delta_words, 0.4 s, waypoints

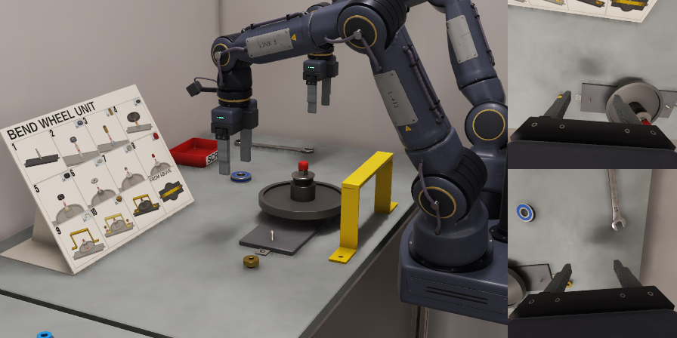R 165 505 1959, 0 100 -1, 45 1 89, 80. L -40 502 1491, 0 100 0, 45 0 89, 80. Base. Camera 1527, 0 33 94, 100 1 0

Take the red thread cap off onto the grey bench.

R right 0 L right 135 down 1 away 91 tipaway 0 close 32 B500500500
